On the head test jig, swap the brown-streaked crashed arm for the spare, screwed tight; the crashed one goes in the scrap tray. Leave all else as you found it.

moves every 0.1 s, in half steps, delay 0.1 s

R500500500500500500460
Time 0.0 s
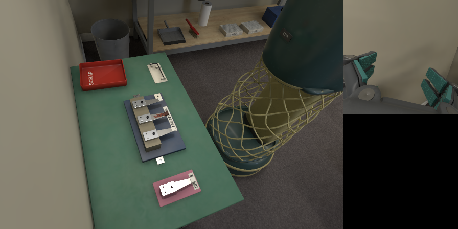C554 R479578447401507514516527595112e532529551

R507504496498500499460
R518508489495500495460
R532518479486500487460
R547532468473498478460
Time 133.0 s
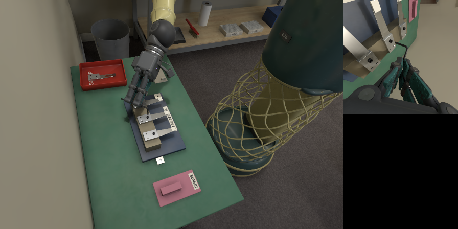C554 R486626354468549419482413455003e512574519

hold
hold
R502502499501502502500
R502504499501506504500
R502506499502506506500
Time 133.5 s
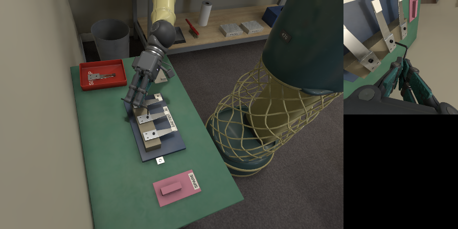C554 R487626354467549419482413455003e512575519

R502506499
R502508499
R500506500
R500504500
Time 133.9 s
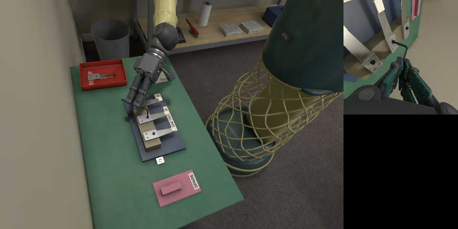C554 R487628354464549420483413454003e512578519

R500504500
R502504499
R502504499
R500504500
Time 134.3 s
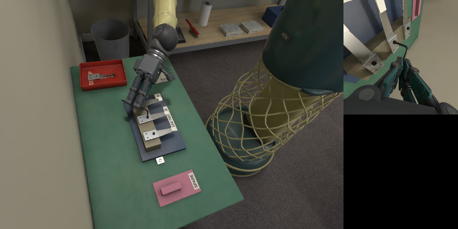C554 R487629354464549420483413454003e512578519

R500504500
hold
R500502500
hold
hold
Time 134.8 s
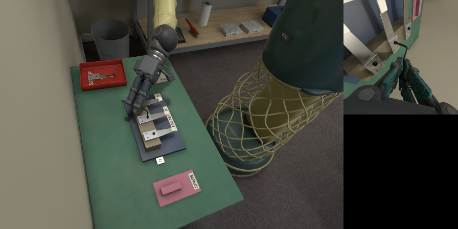C554 R487629354464548420483413455003e512579519

R502502499500504500500
R503502503500512500500
R506504507502520501500
R510504508502530501500
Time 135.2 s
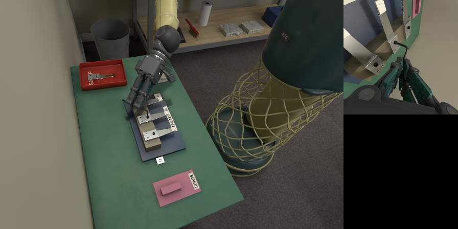C554 R487629355459548422480412456003e512581519

R513504509502536499500
R513502509502536499500
R515502510502538499500
R517502510499540498500
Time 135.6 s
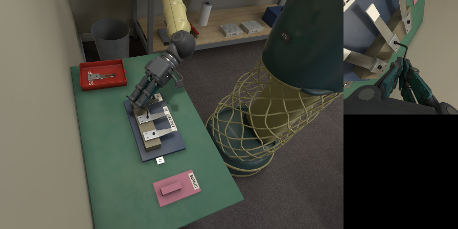C554 R489629357441548436470412462003e511588515

R519502509499540498500
R521500507499540498500
R520500505499540498500
R520500505499540498500
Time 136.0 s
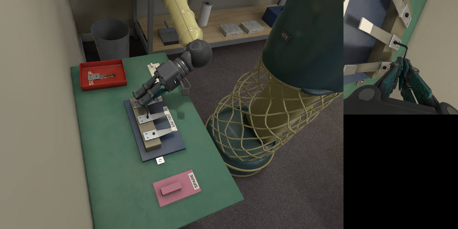C554 R492629359424548455461412473003e511590504

R519500503499536496500
R517500502499528496500
R515498500498520499500
hold
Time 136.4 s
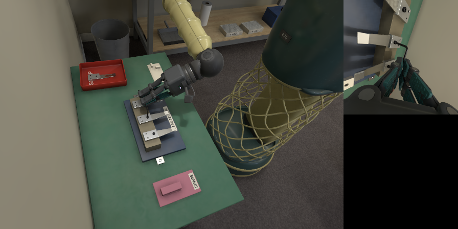C554 R495629360417548473455413482003e510592492

hold
R502498499498490499500e499508521
R495498497497478497500
R498492499498482499500
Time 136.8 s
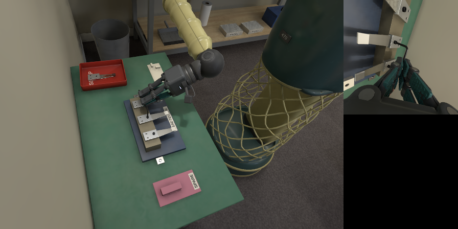C554 R495629360418548471455413481003e511592492

R501486498500492500500
R505480496
R505478496
R501488502
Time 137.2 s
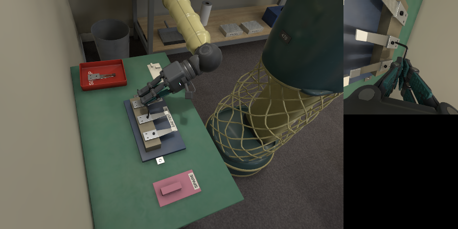C554 R495627359420549466456413478003e510591495

R498496501
hold
hold
R500494500
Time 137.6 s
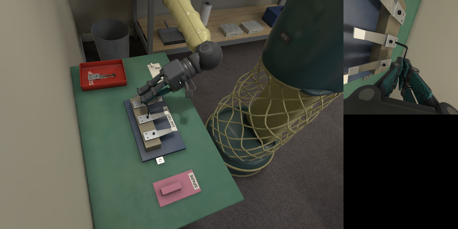C554 R495626360420549466456413478003e510590496

R501486502502498501500
R504474515522488504500
R509466533544474509500e495424528
R513468555563460512500
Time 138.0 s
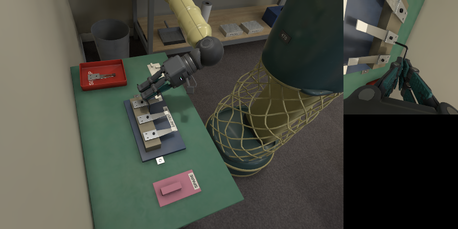C554 R495622362421550466461415466003e510585497

R515480569576450514500e507390556
R515490571583442515500e513390556
R516500566584438512500e518400549
R515504562582436513500e521404546
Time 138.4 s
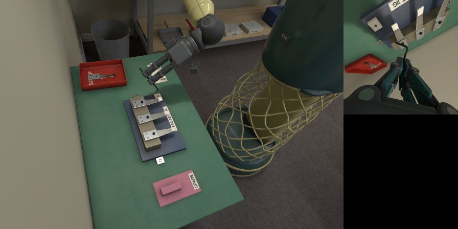C554 R498619376427560467494447416003e511563508

R515506562578434514500e525408539
R516510560576430512500e528414540
R514512558575428511500e528420536
R514516558571426510500e530428533
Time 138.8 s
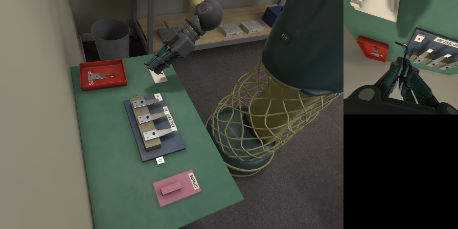C554 R502621389436571470544502410003e516544518

R513518556567426509500e531434529
R513522556565424509500e529444523
R515528554562422508500e527450522
R513538555560420507500e524458518
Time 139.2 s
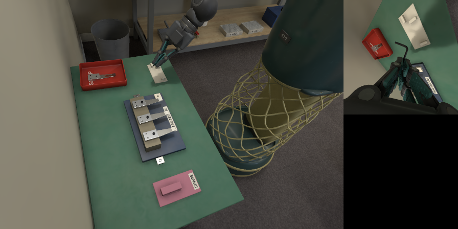C554 R505625402445580474581542460003e523530524

R513548555556420508500e520464511
R513554546545432504500e512472499
R509558533532450504500e510464476
R505550517517472502500e508466461
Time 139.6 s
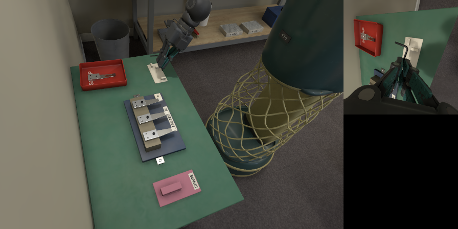C554 R507636412455586478584550523003e527522527

R502534508e505478465
R501518504
R501506502
hold
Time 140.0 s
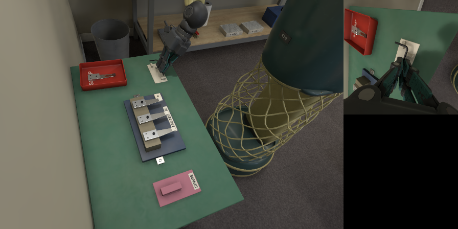C554 R508643414456587478581549532003e528517521

hold
R501504498498496499500e502498501
R503510497493494498500e502498501
R501512498e501494496
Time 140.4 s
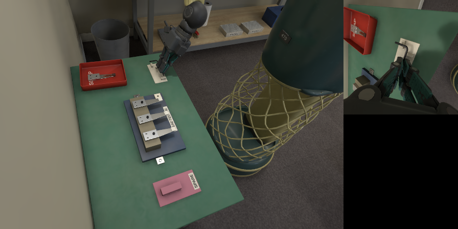C554 R508644414457587476581549533003e528517521

R502512499e502490485
R499510498e503486481
R502508499500500500510e505486480
R500504500500500500504e503490487
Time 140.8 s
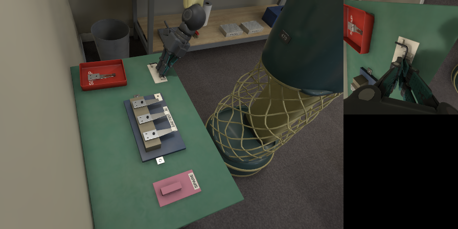C554 R508646414458587474581549533003e528516518

hold
hold
hold
hold
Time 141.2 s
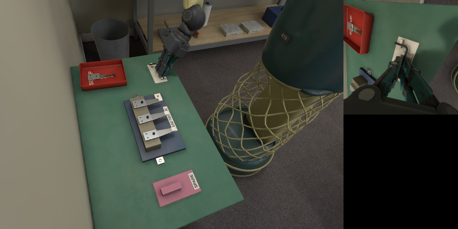C554 R508647414458587474581549533010e529514517

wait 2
R502496501e507488494
R505490503e513474488
R509482504e519466487
R511478503e524460487
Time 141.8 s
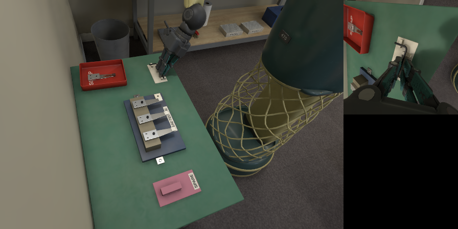C554 R508645414458587474581549533010e530512515

R512476507e530450479
R513470509499500502540e539440475
R517456510494500510540e544438488
R522442511490500517540e537460523
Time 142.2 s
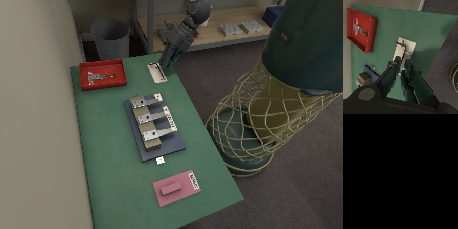C554 R511640416456586473580551532020e536501512

R522422511483500529539e520490567
R513410509479500537500e510510584
R498416499480500534500e508512566
R484434488484500525500e506506538
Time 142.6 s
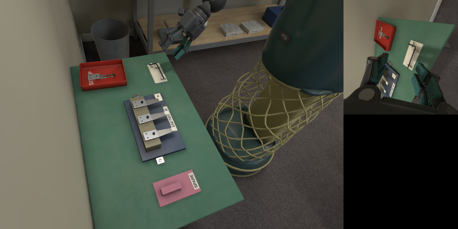C554 R515622418439570463566571525070e542497523

R484454486492500515500e507498517
R487472491
hold
R498496499
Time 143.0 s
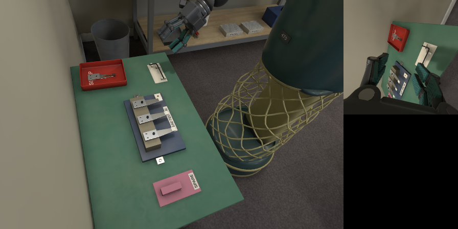C554 R512614416433562460560577521070e544496528

hold
hold
hold
hold
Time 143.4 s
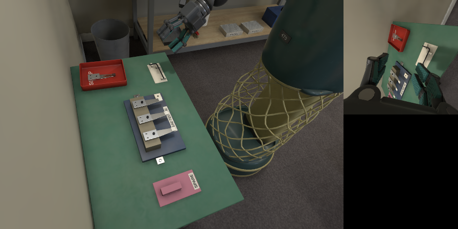C554 R512613416433562460560577521070e544496528

hold
hold
hold
hold
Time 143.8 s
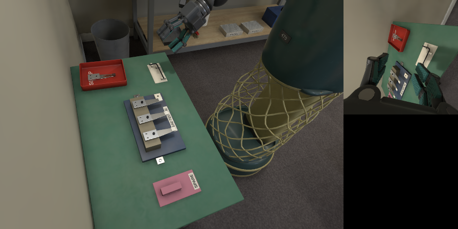C554 R512613416433562460560578521070e544496528

hold
hold
hold
hold
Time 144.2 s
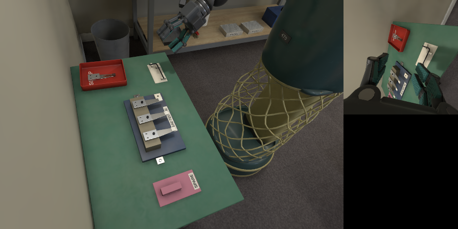C554 R512613416433562460560578521070e544496528

done
